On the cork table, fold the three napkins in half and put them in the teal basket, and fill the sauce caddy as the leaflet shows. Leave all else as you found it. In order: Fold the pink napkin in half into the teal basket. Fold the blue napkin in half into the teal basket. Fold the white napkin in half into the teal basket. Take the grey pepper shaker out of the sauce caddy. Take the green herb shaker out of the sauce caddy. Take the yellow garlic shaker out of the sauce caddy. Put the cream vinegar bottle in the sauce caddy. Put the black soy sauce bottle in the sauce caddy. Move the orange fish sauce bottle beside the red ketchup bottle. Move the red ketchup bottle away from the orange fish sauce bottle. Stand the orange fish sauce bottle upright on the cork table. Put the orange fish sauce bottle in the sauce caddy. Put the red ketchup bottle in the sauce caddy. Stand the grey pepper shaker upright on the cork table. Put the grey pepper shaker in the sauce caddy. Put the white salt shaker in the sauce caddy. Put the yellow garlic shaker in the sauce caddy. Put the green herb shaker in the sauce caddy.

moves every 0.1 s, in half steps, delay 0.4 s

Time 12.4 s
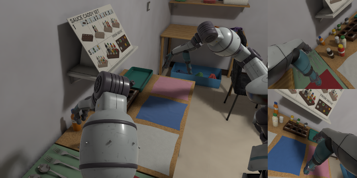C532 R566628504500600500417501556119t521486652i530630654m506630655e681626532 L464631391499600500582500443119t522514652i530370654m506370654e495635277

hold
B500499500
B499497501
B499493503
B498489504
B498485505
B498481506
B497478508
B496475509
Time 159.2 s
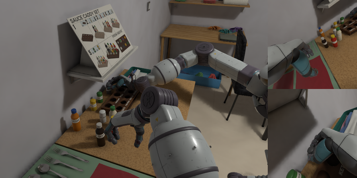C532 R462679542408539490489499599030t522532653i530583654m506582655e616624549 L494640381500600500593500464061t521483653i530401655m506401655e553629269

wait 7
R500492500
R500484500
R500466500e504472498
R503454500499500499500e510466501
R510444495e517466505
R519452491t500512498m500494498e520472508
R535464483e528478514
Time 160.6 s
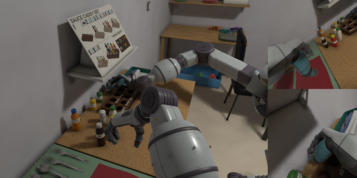C532 R462676542408539490489500599030t522532653i530583654m506582655e616622549 L494640381500600500593500464061t521483653i530401655m506401655e553629269

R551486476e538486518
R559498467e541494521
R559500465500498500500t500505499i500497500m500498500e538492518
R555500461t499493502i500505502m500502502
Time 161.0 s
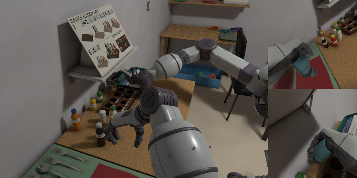C532 R466666540409539490489500599029t522532653i530582654m506581654e621616551 L494640381500600500593500464061t521483653i530401655m506401655e553629269

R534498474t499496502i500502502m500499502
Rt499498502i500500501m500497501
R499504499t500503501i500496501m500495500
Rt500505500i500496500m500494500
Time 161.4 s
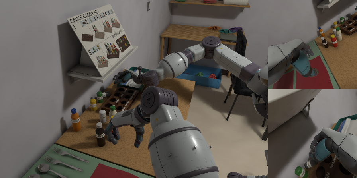C532 R476666534409539489489500599011t522544651i530575653m506576653e628614554 L494640381500600500593500464061t521483653i530401655m506401655e553628269

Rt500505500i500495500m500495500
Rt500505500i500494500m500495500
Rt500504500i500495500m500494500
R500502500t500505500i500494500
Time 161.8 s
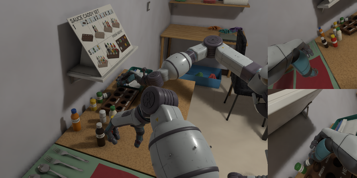C532 R479666532409539489488500599013t521541653i530576655m506573655e629614555 L494640381500600500593500464061t521483653i530401655m506401655e553629269

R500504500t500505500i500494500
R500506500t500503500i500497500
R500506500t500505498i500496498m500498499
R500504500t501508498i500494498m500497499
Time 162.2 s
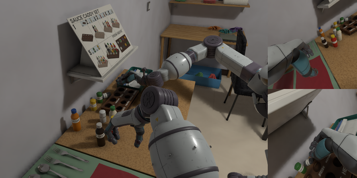C532 R479666532409539489488500599001t521547653i530570655m506566655e629614555 L494640381500600500593500464061t521483653i530401655m506401655e553629269

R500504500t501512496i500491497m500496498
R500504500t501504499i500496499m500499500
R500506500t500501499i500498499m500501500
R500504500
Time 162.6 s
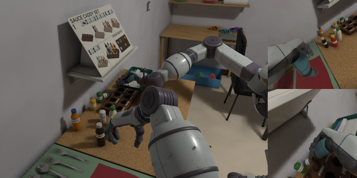C532 R479667532409539489488500599000t521551653i530566654m506564654e629615555 L494640381500600500593500464061t521483653i530401655m506401655e553629269

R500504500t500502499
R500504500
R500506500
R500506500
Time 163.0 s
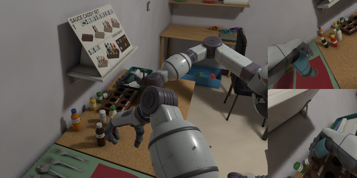C532 R479668532409539489488500599000t521551653i530565655m506563654e629616555 L494640381500600500593500464061t521483653i530401655m506401655e553629269

R500506500
R500506500
hold
R500502500
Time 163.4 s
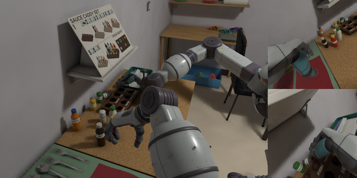C532 R479669532409539489488500599000t521551653i530565655m506563654e628616555 L494640381500600500593500464061t521483653i530401655m506401655e553629269

hold
hold
R496502499
R493502499500498497500t500494501i500506501m500508501
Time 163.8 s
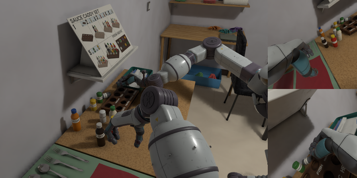C532 R479670532409539489488500599000t521551653i530565655m506563654e628617555 L494640381500600500593500464061t521483653i530401655m506401655e553629269

R484504499500496494500t500481501i500518501m500521501
R477504498500494492500t501475501i501526500m500526501
R471506496499494489500t500478500i499521500m500517500
R469504496501492487500i499512499m500511499e475480483
R469504496501492487500e479478484
R467504497501492487500m500504500e475484483
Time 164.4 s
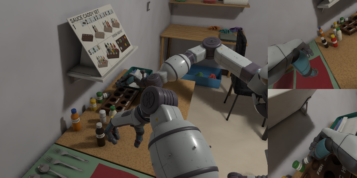C532 R477670531410541487486501599015t521540654i530576655m506577655e626616554 L494640381500600500593500464061t521483653i530401655m506401655e553629269

R469508496501492487500e475488483
R467508497501492487500e472484480
R469512496501492487500e472488480
R467506495501492490500e475486480
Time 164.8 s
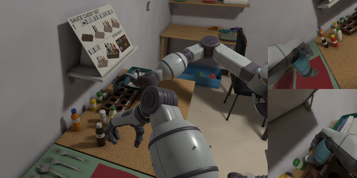C532 R470672530415550482480502598049t521523653i530592654m506592654e622613551 L494640381500600500593500464061t521483653i530401655m506401655e553629269

R470514494501490490500e472492480
R469510496501492490500
R473508497501492490500
R479514497502494491500
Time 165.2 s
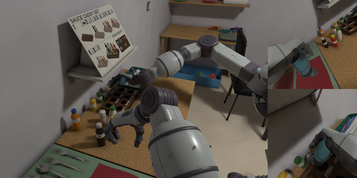C532 R464674529421557477475504597049t521523653i530593654m506593655e616610547 L494640381500600500593500464061t521483653i530401655m506401655e553629269

R483506498501496496500
R490504499500498497500e494508497
R497502500e496512502
Re499508501
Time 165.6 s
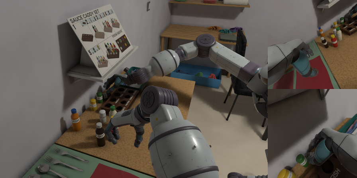C532 R458677528426562473469505595049t521523653i530593654m506593655e611609543 L494640381500600500593500464061t521483653i530401655m506401655e554628269

hold
hold
R497494500
R499500501501500499500
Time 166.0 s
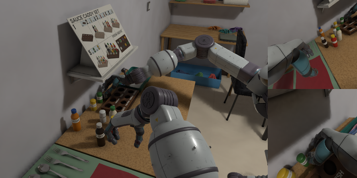C532 R457677528427562472468505595049t521523653i530593654m506593655e610610542 L494639381500600500593500464061t521483653i530401655m506401655e553628269

hold
R499506499501500496500
R496508499501500493500
R496508499502498491500
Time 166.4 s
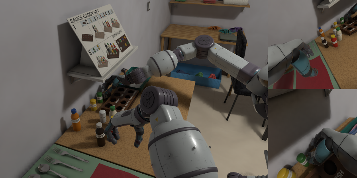C532 R457677528427563472468505595049t521523653i530593654m506593655e610610542 L494640381500600500593500464061t521483653i530401655m506401655e553629270

R496508499502498491500e491504495
R497510500504500490500e491514498
R496514502504500490500e490514496
R494512500502500491500e488506492
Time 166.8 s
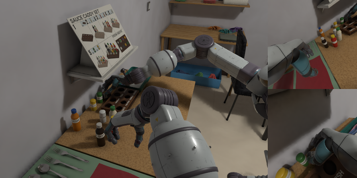C532 R456679528430566472468505595049t521523653i530593654m506593655e608609541 L494640381500600500593500464061t521483653i530401655m506401655e553629270

R494510500504500493500
R497512497502500491500
R494508497502500491500
R497510500502500491500
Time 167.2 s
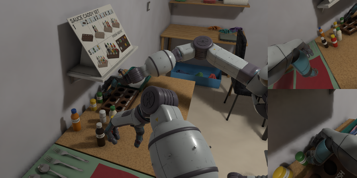C532 R455681528435571474468505595049t521523653i530593654m506593655e607611540 L494640381500600500593500464061t521483653i530401655m506401655e553629269

R497512500504500493500
R497512500504498490500
R497512497504498490500
R499510499502500491500
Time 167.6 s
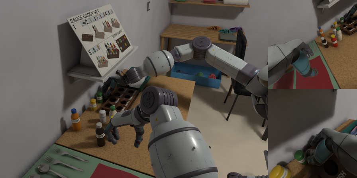C532 R455683528438575475468506595049t521523653i530593654m506593655e604611538 L494640381500600500593500464061t521483653i530401655m506401655e553629270

R499510499504500493500
R497510500504500493500
R500500500499500501500
hold
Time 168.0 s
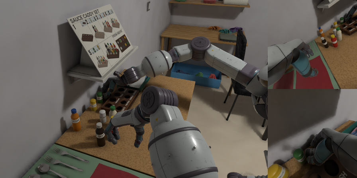C532 R455686528444579476468505594049t521523653i530593654m506593655e602610535 L494640381500600500593500464061t521483653i530401655m506401655e553629270

R501500501
hold
hold
hold
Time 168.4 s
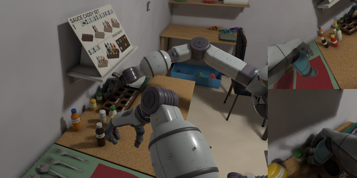C532 R455686528444580477468505595049t521523653i530593654m506593654e601610535 L494640381500600500593500464061t521483653i530401655m506401655e553630270

R499500499503500497500t500503500i500498500m500498500
R499500499506500497500t500506500i500496500m500495500
R497500497507500495500t500506500i500496500m500495500
R497500497507500495500t500505500i500496500m500495500
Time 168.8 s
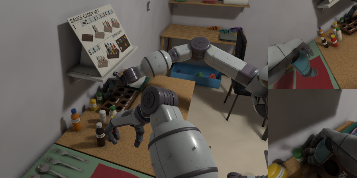C532 R455686528444580477468505594049t521523653i530593654m506593655e601610535 L494640381500600500593500464061t521483653i530401655m506401655e553629270

R498500496507500495500t500504500i500496500m500495500
R499500499507502495500t500504500i500496500m500495500e496506496
Rt500504500i500496500m500498500
Rt500499500i500496500m500501500
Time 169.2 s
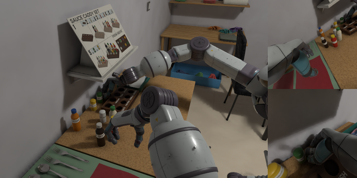C532 R454686527447582480468502595039t521529653i530588654m506588655e600610533 L494640381500600500593500464061t521483653i530401655m506401655e553629270

R500502500i500496500
Ri500496500
Rt500502499i501500500m500499499
Rt501509498i500497499m500497499
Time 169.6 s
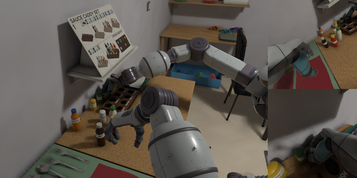C532 R454686527448584483468500595033t521531654i529584654m506585655e599610533 L494640381500600500593500464061t521483653i530401655m506401655e553630270

Rt501513498i500495499m500496499
Rt501510498
Rt500511498i500493498m500496499
R500500500t500512497i500491497m500495498
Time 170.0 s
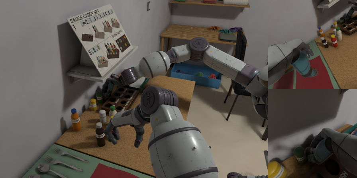C532 R454686527448584483468500595033t521531653i530582654m506586654e599611533 L494640381500600500593500464061t521483653i530401655m506401655e553630270

hold
hold
R500498500
R501494501499500504500
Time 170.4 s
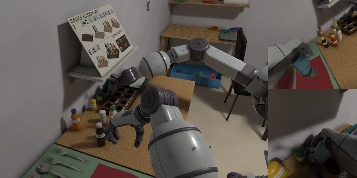C532 R454686527448584483468500595030t522532653i530581654m506585654e599611533 L494640381500600500593500464061t521483653i530401655m506401655e553630270

R503490503498498509500
R504486504498498511500t501514497
R504484504495500514500
R506482503494500516500t501515497m501495499
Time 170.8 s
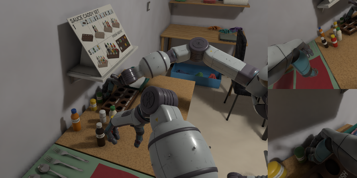C532 R454686527447583482468500595030t521532653i530581654m505585654e599610533 L494640381500600500593500464061t521483653i530401655m506401655e553630270

R506484505494500516500i499491498
R506484503495498517500t501516496
R504486504494498519500t501518495i499489497m500494498
R504486504494500519500
